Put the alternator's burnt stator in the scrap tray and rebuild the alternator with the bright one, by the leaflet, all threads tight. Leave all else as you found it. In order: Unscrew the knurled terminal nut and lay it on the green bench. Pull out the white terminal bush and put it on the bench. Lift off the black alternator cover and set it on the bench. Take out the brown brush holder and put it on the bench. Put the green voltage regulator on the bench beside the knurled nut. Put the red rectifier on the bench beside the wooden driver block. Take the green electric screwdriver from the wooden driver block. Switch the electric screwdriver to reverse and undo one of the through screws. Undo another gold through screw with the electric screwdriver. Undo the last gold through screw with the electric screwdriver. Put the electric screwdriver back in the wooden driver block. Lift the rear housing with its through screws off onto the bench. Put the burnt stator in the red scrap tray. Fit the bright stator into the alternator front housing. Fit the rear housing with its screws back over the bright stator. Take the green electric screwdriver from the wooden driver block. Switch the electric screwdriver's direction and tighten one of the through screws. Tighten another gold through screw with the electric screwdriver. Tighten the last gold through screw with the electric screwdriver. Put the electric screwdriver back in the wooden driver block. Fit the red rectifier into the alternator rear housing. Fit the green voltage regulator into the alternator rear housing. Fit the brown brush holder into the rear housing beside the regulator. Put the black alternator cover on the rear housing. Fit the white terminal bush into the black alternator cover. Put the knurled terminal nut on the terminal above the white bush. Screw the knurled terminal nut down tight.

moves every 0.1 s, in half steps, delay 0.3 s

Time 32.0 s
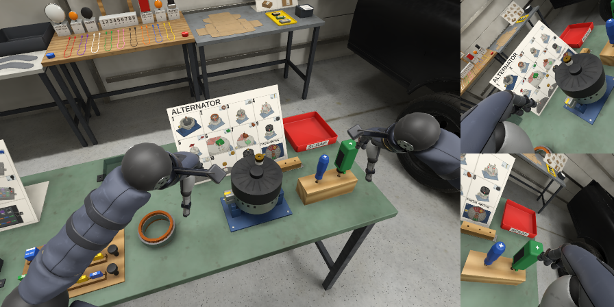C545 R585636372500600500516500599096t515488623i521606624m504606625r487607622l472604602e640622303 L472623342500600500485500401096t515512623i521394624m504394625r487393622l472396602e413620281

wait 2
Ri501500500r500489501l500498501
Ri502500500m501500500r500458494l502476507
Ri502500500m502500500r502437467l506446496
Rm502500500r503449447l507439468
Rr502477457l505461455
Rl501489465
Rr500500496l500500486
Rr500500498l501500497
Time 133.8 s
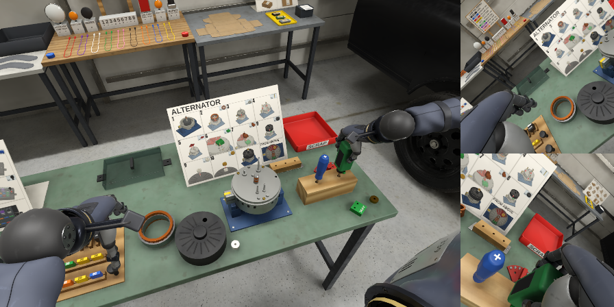C545 R585656397501600500473500596035t516522624i520572625m504572625r487570621l472569609e671591373 L438620314500600500518500402096t515512623i521394624m504394625r487393622l472396602e452582211

Lr500504501
Li501500500m501500500r500524499l501512505
Li502500500m502500500r501558481l504543504
Li502500500r502559455l507563480
Rt501539485 Lr503537450l506550456
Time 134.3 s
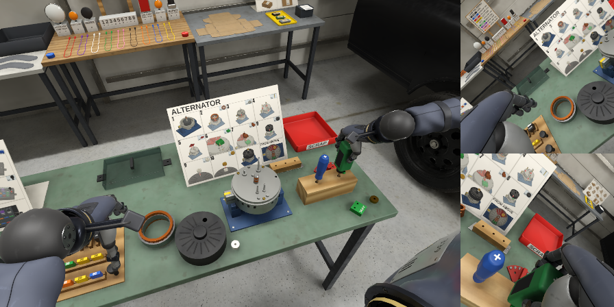C545 R585656397500600500473500596035t516522624i521572625m504572625r487569621l472568609e671591373 L438620314500600500518500402096t515512623i521394624m504394625r488401623l472398604e452582211

Lr501511468l502522458
Lr501501490l500502477
Lr500500498l500499492
R500496500 Lr500499495l501499496
R500484500 L500502500
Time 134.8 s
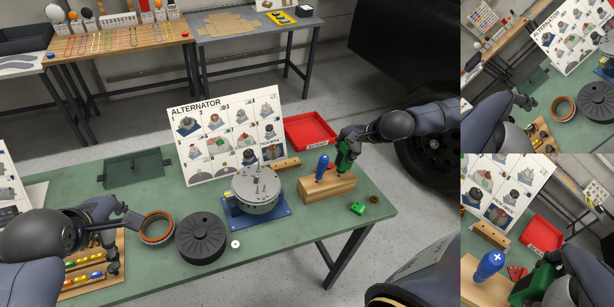C545 R585656397500600500473500596035t516522624i521572625m504572625r487569621l472568609e671591373 L438620314500600500518500402096t515512623i523394624m506394625r490461571l478462564e452582211

R500468500 L498504501r500500498
R500450500 Lr500500499
R499438498 L499500498
R499436498e502476499
R500438500e500476500
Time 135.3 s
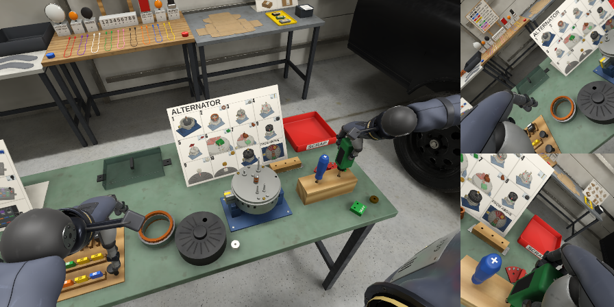C545 R585650398500600500473500596035t516522624i521572625m505572625r487569621l472568609e672589373 L438621314500600500518500402096t515512623i523394624m506394625r490460567l479461560e452582211

R500438500e500480500
R500442500e500482500
R500454500e501482502
R500470500
R500484500t500539484m500486495r502493498
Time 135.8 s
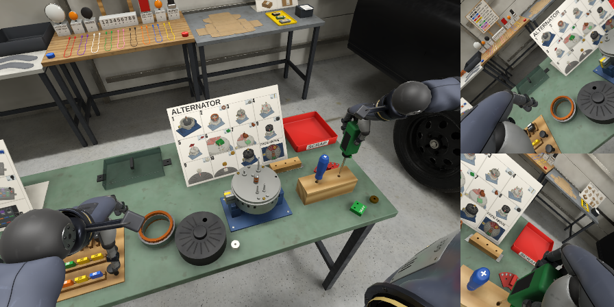C545 R585633397500600500473500596035t516522624i521572625m505572625r487569621l472568609e673583372 L438621314500600500518500402096t515512623i523394624m506394625r490460566l479461560e452582211

hold
hold
hold
B506500507
B518500522
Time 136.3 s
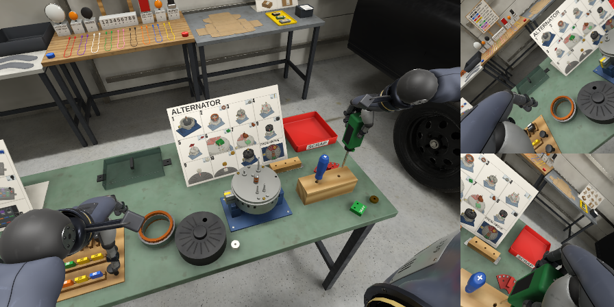C545 R585629398500600500473500596035t515521624i521572625m504572625r488570621l472568609e673582373 L438621314500600500518500402096t515512623i523394624m506394625r490460566l479461560e452582211

L496502501 B530501537
R488502508 B532501540
B522501528
R499498498
hold
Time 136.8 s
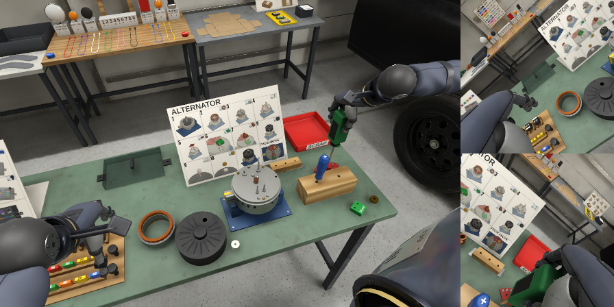C545 R568630406500600500465500594035t515521624i521571625m504572625r488570621l472568609e657582389 L429621310500600500526500404096t515512623i523394624m506394625r490460566l479461560e452582209

R524490481 L522488481
R516492489
hold
hold
hold
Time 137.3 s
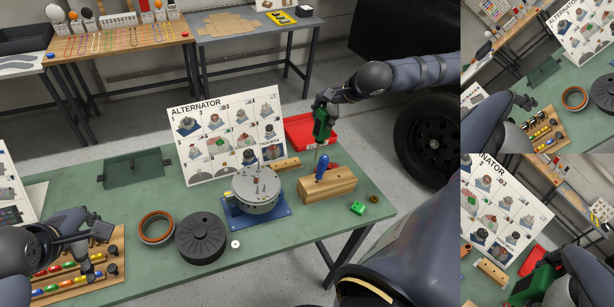C545 R565629406500600501463499593035t515521624i521571625m504572625r488570621l472568609e654582392 L428620307500600501528501404096t515512623i523394624m506394625r490460566l479461560e452582208

hold
hold
hold
R483490499500498500500 L510498514503498495500
R460482497500496500500 L516500533505498488500
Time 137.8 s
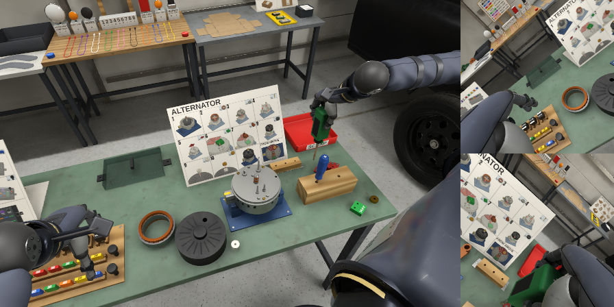C545 R564630407500600500463500593035t515521624i521571625m504572625r488570621l472568609e654582392 L427621309500600500528500404096t515512623i523394624m506394625r490460566l479461560e452582209

R438472493500494500500 L529498550509498481500
R422462489500492500500 L542494561511496474500
R413452486500492500500t502540485r501494498 L555492567512494469500
R408450483500492500500e401476531 L558494573514494469500
R406450484502490501500e402470522 L557494575516494468500
